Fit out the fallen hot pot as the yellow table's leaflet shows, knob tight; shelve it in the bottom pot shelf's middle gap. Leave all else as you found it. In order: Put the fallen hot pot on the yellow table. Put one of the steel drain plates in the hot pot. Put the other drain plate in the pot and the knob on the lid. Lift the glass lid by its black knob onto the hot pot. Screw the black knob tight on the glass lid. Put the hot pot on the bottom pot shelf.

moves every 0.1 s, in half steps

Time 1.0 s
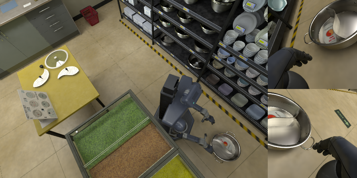C561 R649974295500600500588500453096t515488623i521606624m504606625r487607622l472604602e551923331 L670979373500600500412500547096t515512623i521394624m504394625r487393622l472396602e586919433

hold
B501502497
B503506490
L500500500 B506513480
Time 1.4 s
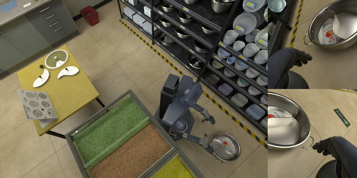C561 R648974294500600500587500451096t515488623i521606624m504606625r487607622l472604602e552923332 L672979372500600500413500549096t515512623i521394624m504394625r487393622l472396602e588919433

B509519469
B512525459
B515530451
B517534443
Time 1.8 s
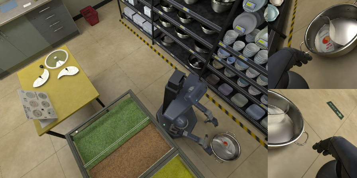C561 R647974291500600500580500440096t515488623i521606624m504606625r487607622l472604602e555923340 L680979365500600500420500560096t515512623i521394624m504394625r487393622l472396602e603919437

B520538436
B522541431
B523544427
B524546424
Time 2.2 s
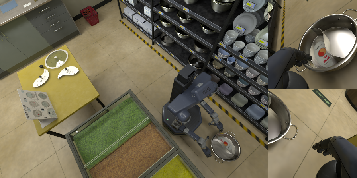C561 R642974287500600500565500424096t515488623i521606624m504606625r487607622l472604602e563923354 L691979351500600500435500576096t515512623i521394624m504394625r487393622l472396602e630919438

B525546421
B525546421
B525546422
B524545425
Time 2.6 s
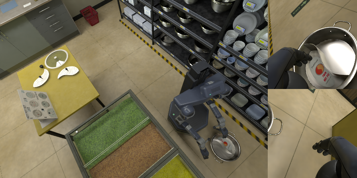C561 R637974283500600500545500411096t515488623i521606624m504606625r487607622l472604602e576923367 L699979334500600500455500589096t515512623i521394624m504394625r487393622l472396602e661919433

B522543429
B520539434
B519536440
B517532447
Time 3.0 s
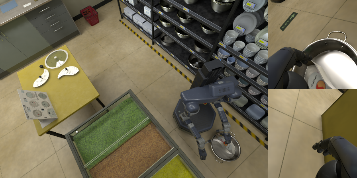C561 R631974281500600500527500404096t515488623i521606624m504606625r487607622l472604602e589923376 L703979319500600500474500596096t515512623i521394624m504394625r487393622l472396602e686919422

B513527456
B510521465
B507515474
B505509484
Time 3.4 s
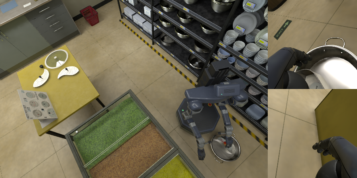C561 R629974280500600500517500401096t515488623i521606624m504606625r487607622l472604602e597923379 L703979311500600500483500599096t515512623i521394624m504394625r487393622l472396602e699919414

hold
hold
hold
hold
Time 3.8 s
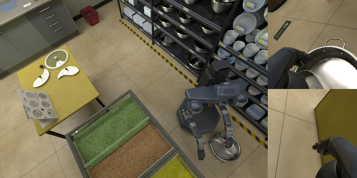C561 R628974280500600500517500401096t515488623i521606624m504606625r487607622l472604602e597923379 L703979310500600500484500599096t515512623i521394624m504394625r487393622l472396602e699919414

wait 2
Li501500500r500511501l500502501
Li502500500m501500500r500542494l502524507
Li502500500m502500500r502564467l506554496
Lr503551448l507561468
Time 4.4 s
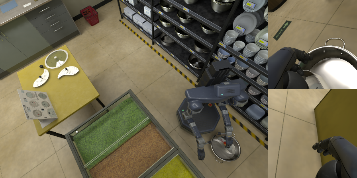C561 R628974280500600500517500401096t515488623i521606624m504606625r487607622l472604602e598923379 L703979310500600500484500599096t515512623i523395624m505394625r488437614l474423609e699919414

Ll505539455
Ll501511465
Ll500499483
Lr500500495
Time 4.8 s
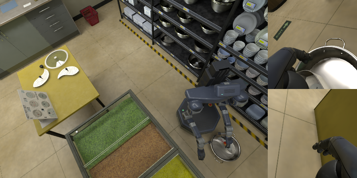C561 R628974280500600500517500401096t515488623i521606624m504606625r487607622l472604602e598923379 L703979310500600500484500599096t515512623i523394624m506394625r490460571l478461563e700919414

Ll501500497
Ri501500500r500489501l500498501
Ri502500500m501500500r500458494l502476507
Ri502500500m502500500r502437467l506446496
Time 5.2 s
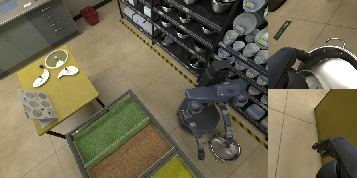C561 R628974280500600500517500401096t515488623i522605624m504606625r487600622l472602603e598923379 L703979310500600500484500599096t515512623i523394624m506394625r490460567l479461560e700919414

Rm502500500r503449447l507439468
Rr502476456l505461455
Rr501496479l501489465
Rl500501483
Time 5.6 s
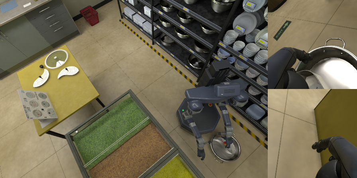C561 R628974280500600500517500401096t515488623i523606624m506606625r490539571l479538566e598923379 L703979310500600500484500599096t515512623i523394624m506394625r490460567l479461560e700919414

Rr500500498 Lt500499500i501502501m500501500
Rr500501496l501500497 L502498500500506500500t500491501i501512501m500509500
L507496496498516500500t500488501i500514501m500512500
Rr500500498 L511494495496524499500t500486501i500512500m500512500
